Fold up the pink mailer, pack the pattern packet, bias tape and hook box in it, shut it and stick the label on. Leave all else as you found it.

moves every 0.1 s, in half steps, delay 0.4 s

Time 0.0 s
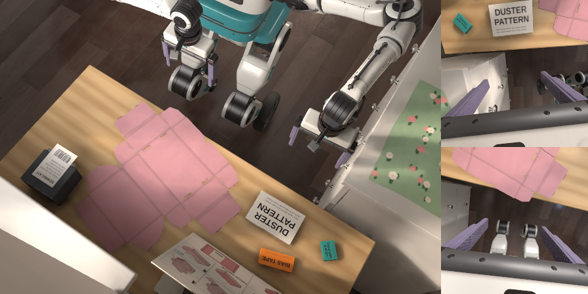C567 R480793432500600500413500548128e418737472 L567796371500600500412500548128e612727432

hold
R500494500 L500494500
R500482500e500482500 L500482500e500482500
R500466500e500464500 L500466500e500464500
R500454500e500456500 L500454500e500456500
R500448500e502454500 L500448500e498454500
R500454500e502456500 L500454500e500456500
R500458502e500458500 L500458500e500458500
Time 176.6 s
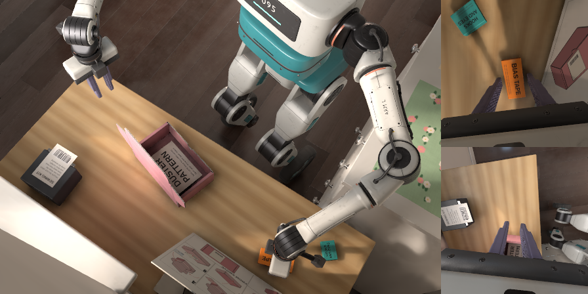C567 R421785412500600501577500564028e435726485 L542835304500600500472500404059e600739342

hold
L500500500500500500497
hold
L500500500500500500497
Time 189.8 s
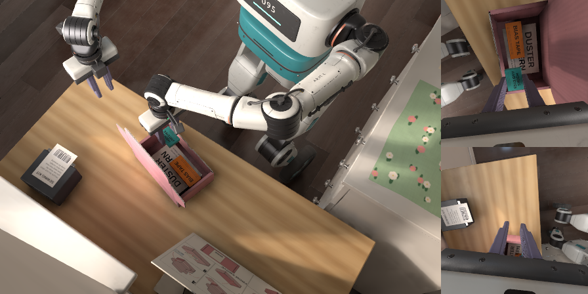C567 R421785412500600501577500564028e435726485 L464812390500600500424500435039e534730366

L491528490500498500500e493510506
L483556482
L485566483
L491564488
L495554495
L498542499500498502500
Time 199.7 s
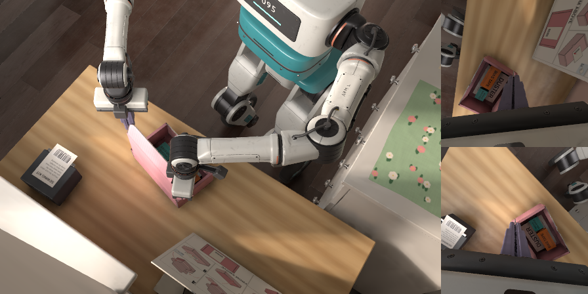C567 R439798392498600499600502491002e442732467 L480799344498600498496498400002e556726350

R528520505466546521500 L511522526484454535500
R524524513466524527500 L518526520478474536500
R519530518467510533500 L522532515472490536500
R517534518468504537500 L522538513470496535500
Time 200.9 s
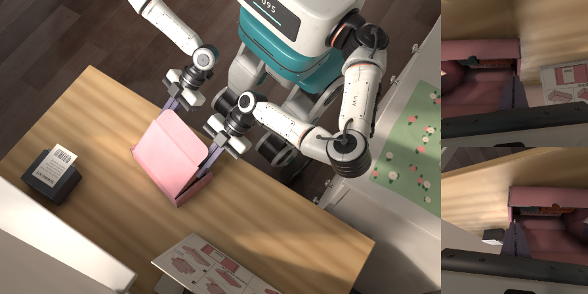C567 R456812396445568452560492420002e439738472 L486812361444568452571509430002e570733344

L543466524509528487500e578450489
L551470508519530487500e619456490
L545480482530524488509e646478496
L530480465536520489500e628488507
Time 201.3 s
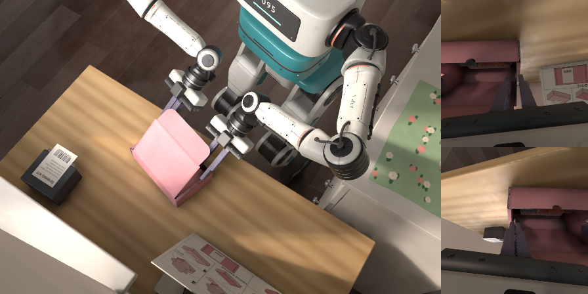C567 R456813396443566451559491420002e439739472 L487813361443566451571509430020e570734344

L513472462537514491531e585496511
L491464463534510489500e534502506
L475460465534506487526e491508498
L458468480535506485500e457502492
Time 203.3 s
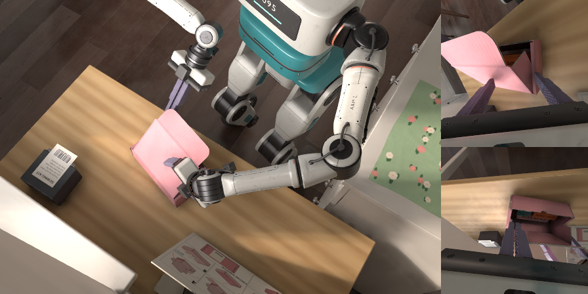C567 R467802406459580457568496427005e437726478 L473813359466585539557552436099e568739345

R547486426479500522500
R531492445481498521500
R512496472
R500500492496500501500
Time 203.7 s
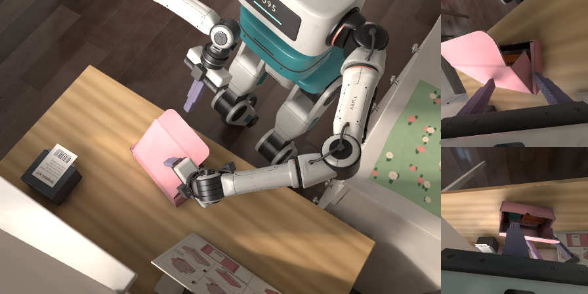C567 R481793401462587468566501425000e446720465 L473813359466586539557552436099e567739345

hold
hold
R480510485500502502500
R464518472499504502500
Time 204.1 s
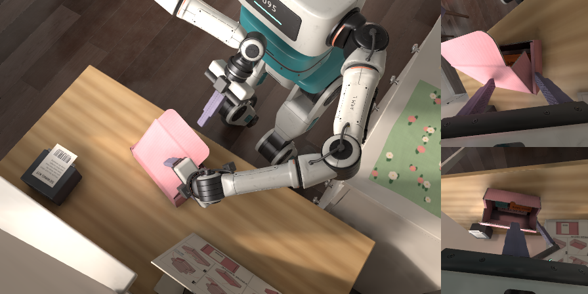C567 R489790390451577458566501425000e458718452 L473813359466585539557552436099e567739345

R469520475499504502500
R481522484497502503500
R497532495495500505500
R500544498492500510500
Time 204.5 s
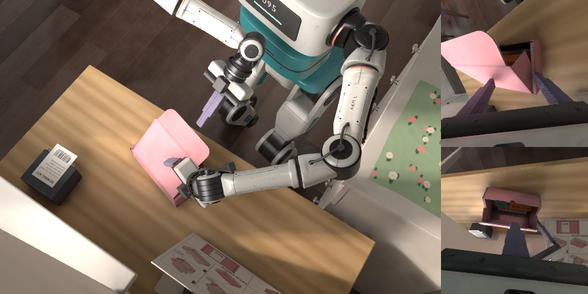C567 R487791389451576458565500424000e457718452 L473813359466585539557552436099e567739345

R497548495492500510500
R492544492493500506500
R488538486495500505500
R484536486497500505500
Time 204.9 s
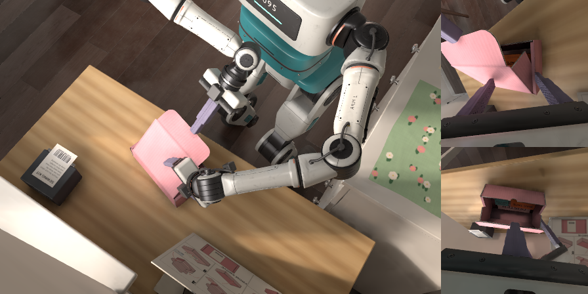C567 R484796386448574457564500423000e457722451 L473813359465585539557552436099e567739345

R481534482e503514495
R479532481e501508498
R481526482501500498500e498510500
R484522486
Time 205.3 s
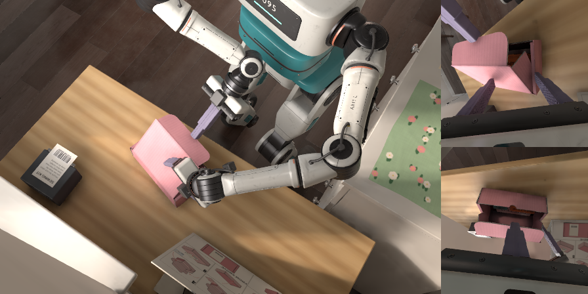C567 R483804386443568453564500423000e460727448 L473813359466586539557552436099e567739345

R489520490501500498500 L498536500495502497500
R495520495 L494540501487504491500
R497520497 L492542500485504489500
R495518497 L489542499485504489500
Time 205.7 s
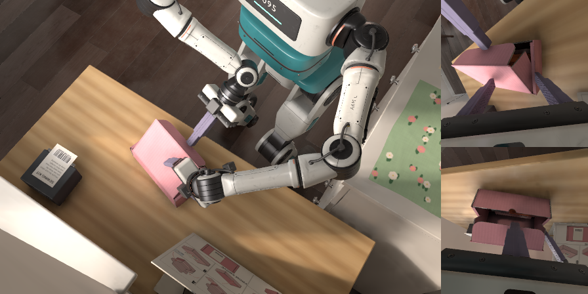C567 R480810383443567453564501423000e460730447 L473813359466586539557552436099e567739345

R497518497 L492544502482504486500
R495518495 L495548503480502485500
R495516497 L496548501480502485500
R498512499 L498546500482502488500
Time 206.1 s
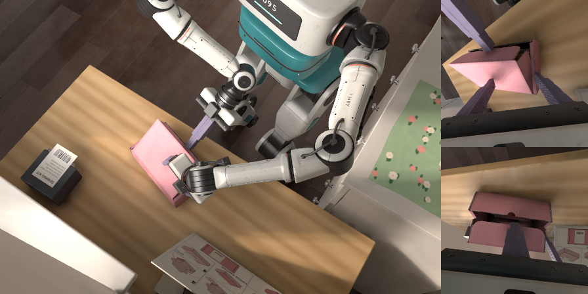C567 R479814382444568453564500423000e460732447 L472815359473591532560542432099e562736347

L498542500490502494500
R500502500
R511494518 L500536500502502501500
R521484534502498500500 L500536500500502502500
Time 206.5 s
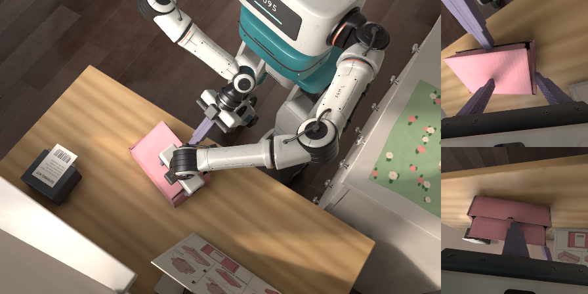C567 R479817382444568453564500423000e460734446 L470817360486597517564522426100e552732352

R501476527510488499500 L498538500495502497500
R472472513517478502510 L498540500490502492500
R459472508521472503507 L498538500487502491500
R458472506521472503508e467446548 L498534500490502492500
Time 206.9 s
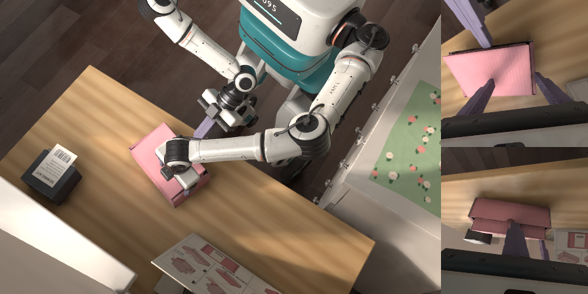C567 R481817384443568453564500423000e461734446 L470818360491599512564515425100e548731354

R458474505521472503500e470444551 L498530499492502494500
R456476505522472505508e472456551 L500526498495502495500
R452478504520472505500e475464550 L500526498495500497500
R449480503520472507500 L501526498
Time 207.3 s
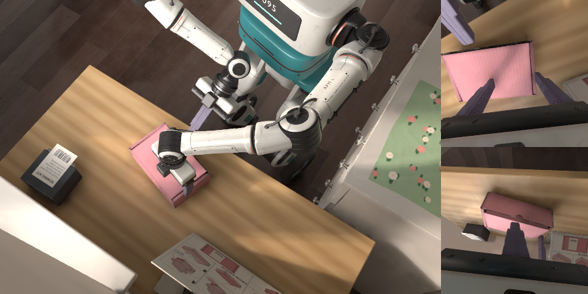C567 R476809389450573453576511436000e452722456 L470820360499600501565501424100e541730359

R443482504519472510500
R438484501518472512505
R436488500518472512500
R436492500518472512500
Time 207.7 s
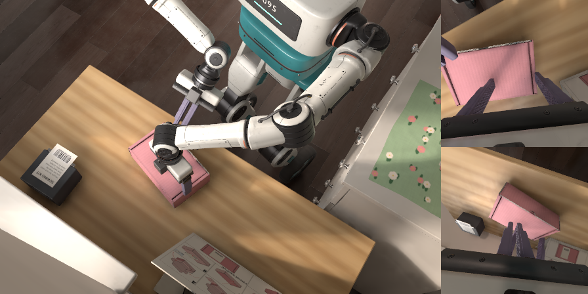C567 R468804390457578454586521454009e448715464 L470820360501600498564498423099e540729360

R434494500518472512500
R434496498516472514505e494484526
R431498497514472515500
R431500497511472518503e487506528
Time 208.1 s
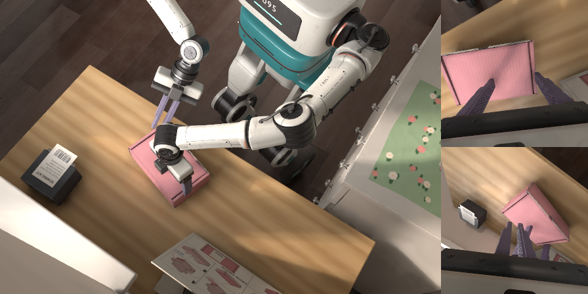C567 R456800391459580456591534477014e444710474 L470820360500600498564498423099e541729360

R431502495509472518500e481520530
R429506495509472518503e479528530
R428506494509472520500e480530528
R431510495509472520503e480536526
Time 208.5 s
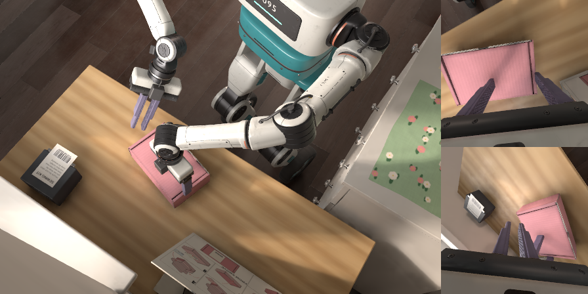C567 R439798391460581457589546504022e441708482 L470820360500600498564498423099e541729360

R432514493507472519500e483530523
R432516491505472519503e487528520
R434520490503470520500e485538522
R435524490501470520500e484546527
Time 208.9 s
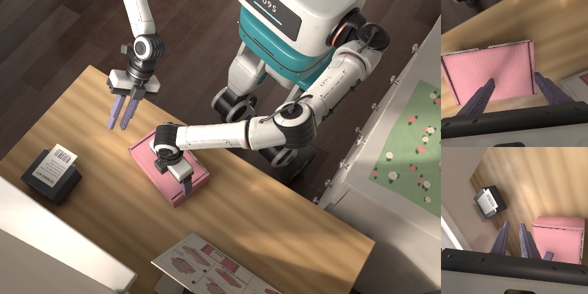C567 R426798391458578454579556523025e438713487 L470820360500600498564498423099e541730360

R435526488499472521500
R435528488499472521505e491536515
R437528489499474521500e493536512
R442524490499476519500e494536510
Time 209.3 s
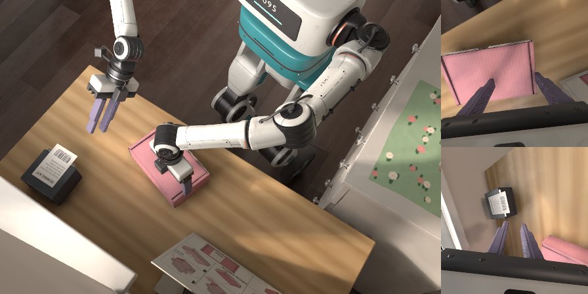C567 R412801389457574448563566542031e434720492 L470820360500600498564498423099e541729360

R465516492499486511500e497520505
R487506497e499508502
R498502499500500500500
hold
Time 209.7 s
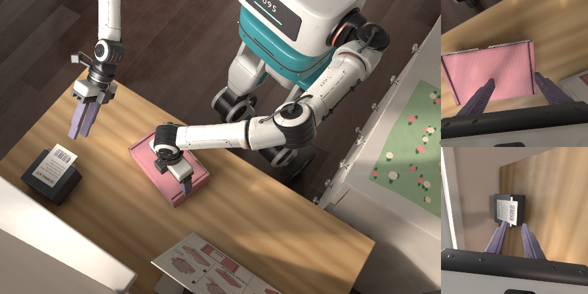C567 R398807387458567438541574552036e432728495 L470820360500600498564498423099e541729360

hold
hold
hold
R497506497
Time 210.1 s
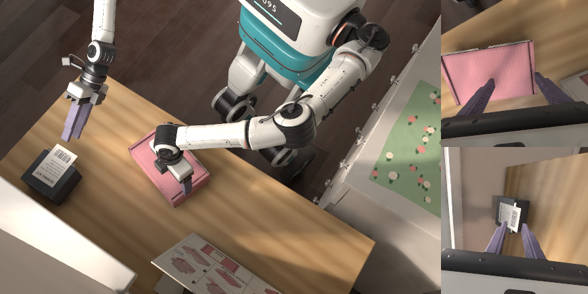C567 R394808386459564435534577555036e432731496 L470820360500600498564498423099e541729360

R495508495
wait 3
R486526477
R473544459
R471548458
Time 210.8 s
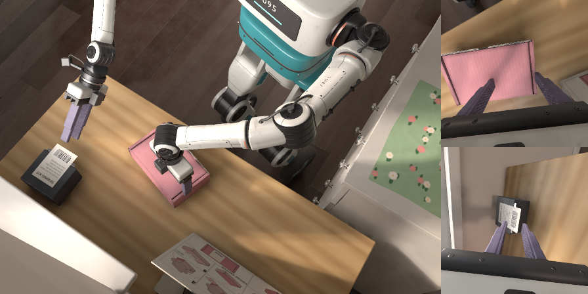C567 R393808386459564435534577554036e432731495 L470820360500600498564498423099e541729360

R475538467e510534460 Le489512507
R484524479e507524480
R492508494e501510496
R498484499
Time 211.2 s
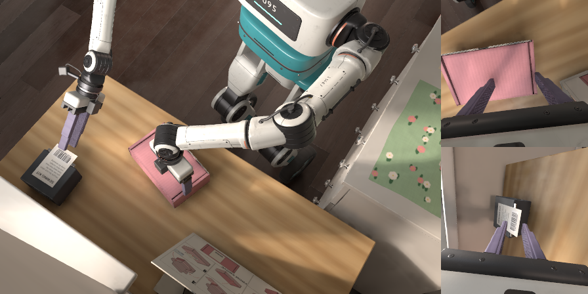C567 R390814380459564435534577554036e433735489 L470820360500600498564498423099e541729360

R499470502500500500464
R498478500
hold
hold
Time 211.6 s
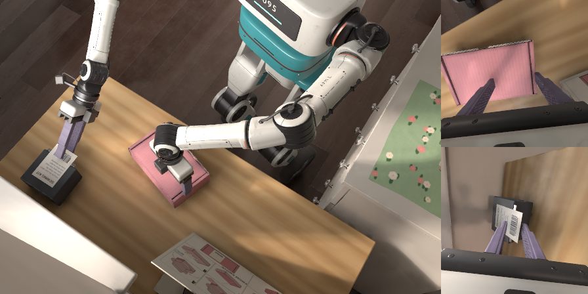C567 R388817377459564435534577555036e434739484 L470820360500600498564498423099e541729360

hold
hold
R498500499 L501520498
R499472496 L501498498498500499500
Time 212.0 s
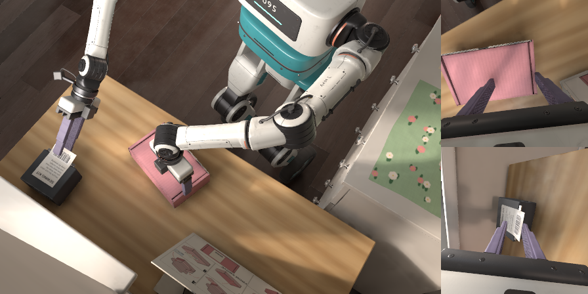C567 R388813377459564435534577554028e434736485 L470820360500600498564498423099e541730360

R502442493 L499472494497500503460
R517420487 L490456484496498507460
R536416487e507442502 L486458477498498507460
R559442489500504500500e506454500 L489480482
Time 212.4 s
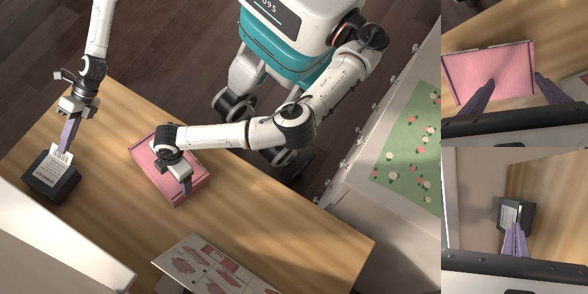C567 R388812377459564435534577555000e434736485 L470820360500600498564498423099e541730360

R579472494502510500500 L494496493500500500460
R598490502500514500500 L500500498498500500460
R613500506500516500500 L502500500498500500460
R619506507500514500500 L502500500500500500460
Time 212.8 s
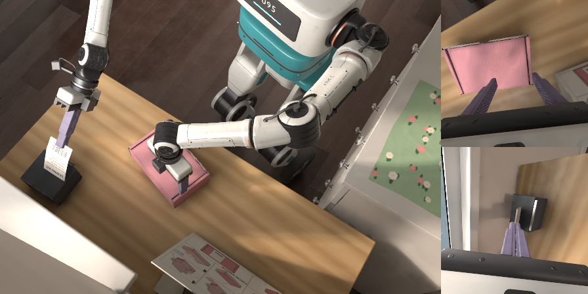C567 R393795375459564435534577554000e434726487 L468812357496600497564500424077e543726359

R621508506500514500500e516494457 L500502500500500500460
R622510508500514500500e523496443 L500502500500500500468
R622508508500514500500e530498432
R617508507500516498500
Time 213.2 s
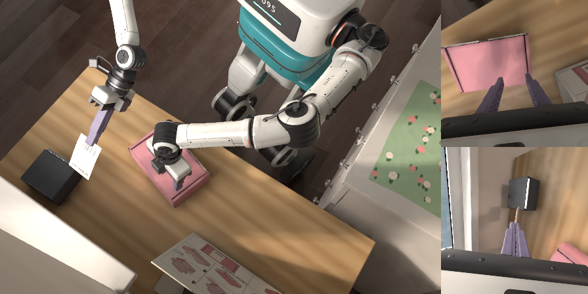C567 R416793376452564440540577551000e435722485 L468812357496600496564499423043e543725359

R613506506501516498500
R597506506502514500500
R574504506500510500500
R540504504500506500500
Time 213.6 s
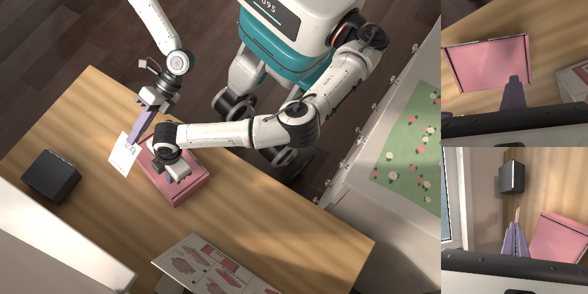C567 R443795378446564445545577546000e440722474 L468812357496600496564499423000e543725359

hold
hold
hold
hold
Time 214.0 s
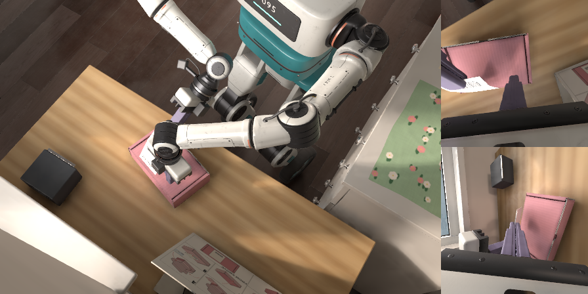C567 R463795379441564450549577541000e449723459 L468812357496600496564500423000e543726359

hold
R500498500
R502498501
R502498501
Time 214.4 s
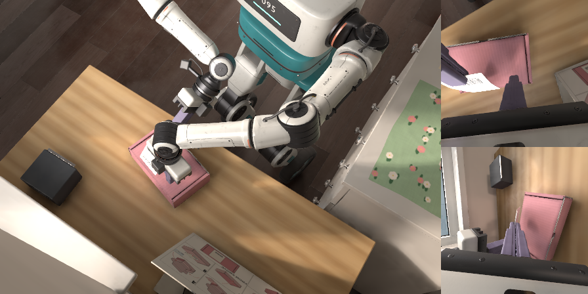C567 R463796379441564451549577541000e450723458 L468812357496600496564500423000e543726359

hold
hold
R502522501500498500500
R505544505
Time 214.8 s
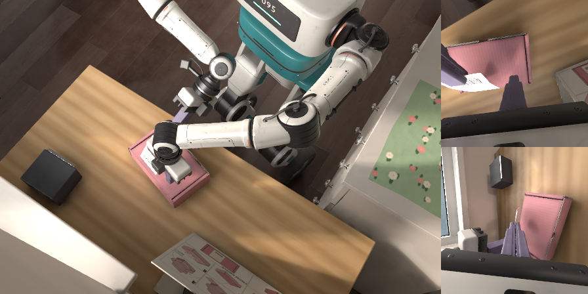C567 R463795379441564451549577541000e450723458 L468812357496600496564500423000e543726359

R511550510
R519548516 L495502503500500502500
R521546517 L472508528503500503500
R519544516 L450516554505500503500
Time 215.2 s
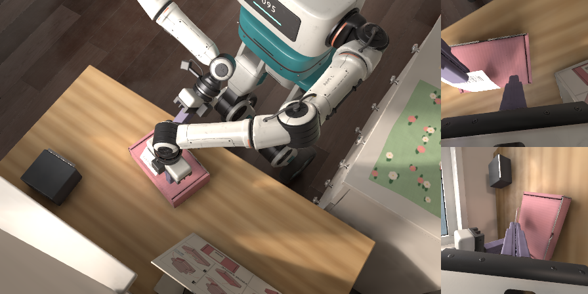C567 R463799380441564451549577542000e450724458 L468812357496600496564500423000e543726359

R514544515e509522487 L444518562505500503500
R511538510 L454518553503498505500
R507520504 L472528530
L492538508500500502500
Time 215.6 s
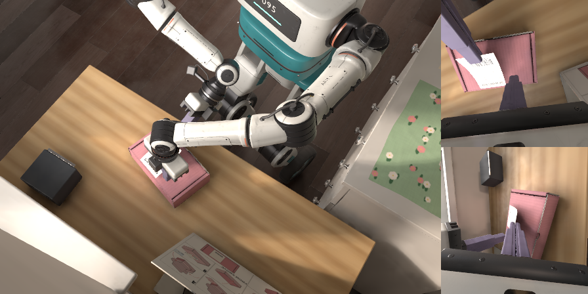C567 R467809383441564451549577542000e452731455 L464814361495600498564502423000e541727360

L500526498
R500502500500500500514 L500514498
hold
hold
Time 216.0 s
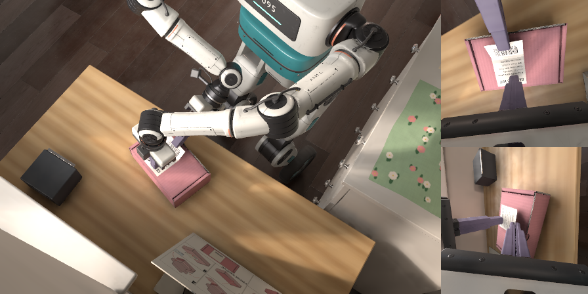C567 R469815384441564450549577542000e453735453 L455819370493600500565505424000e533731367

hold
R500500500501500498500
hold
R502498501 L500512498
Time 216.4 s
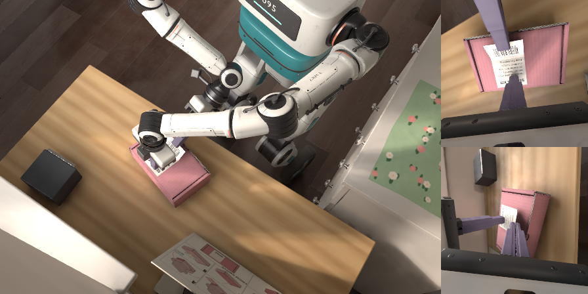C567 R469815385441564450548577541000e453735453 L455820370493600500565505424000e533733367

R513490511 L501494498
R522476523502500500510 L505476503
R515462542507500494500 L524478521
R496454557511500487523 L544498536e529466476
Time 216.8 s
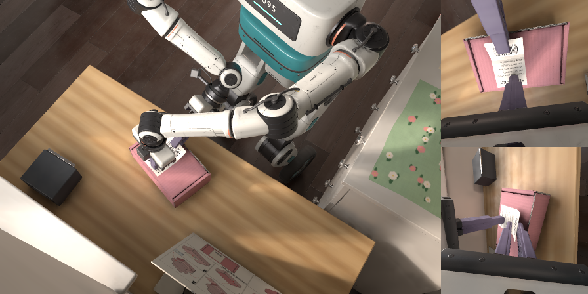C567 R469815385442564450549577542014e453735453 L455820370493600500565505424000e532733367

R474454569514500482500 L536522528
R459458574516500481537 L516532514
R447464577518500481500 L505524505
R442468579519502479512 L502508501
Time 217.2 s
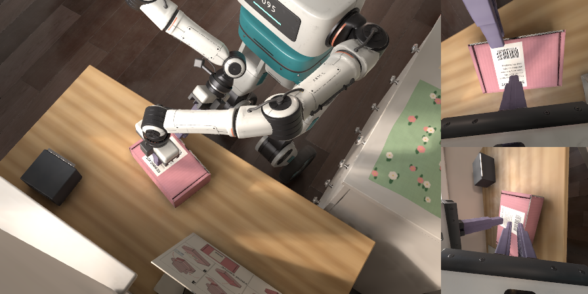C567 R472809392444568453551573545014e452732454 L459817373492600500565505424000e535729365

R443470574517502479500e466470624 L503492503
R447472569516500481507e480476615 L508474506
R457474558513500486500 L524476521
R466480546512500489500 L542498537
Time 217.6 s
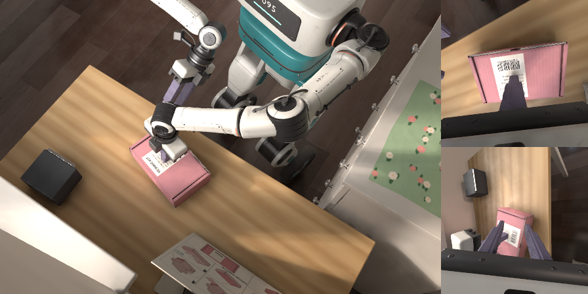C567 R461799410457582463562557554063e437721482 L462820376492600500565505424000e537728363

R480490526 L536524528
L516532513
L505524503
R500502498500502500500 L500504500
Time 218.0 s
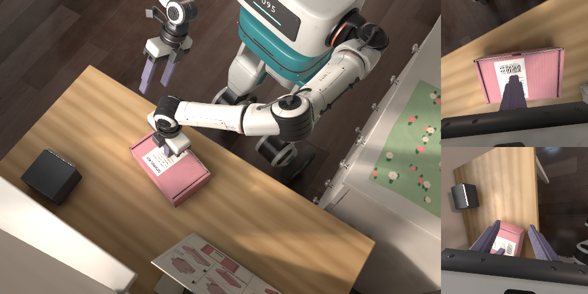C567 R452794422466589471568545558070e434718501 L466817379492600500565505424000e539724362

L502472500
L507438494500500500515
L522428474499500502500
L542440452495500503536
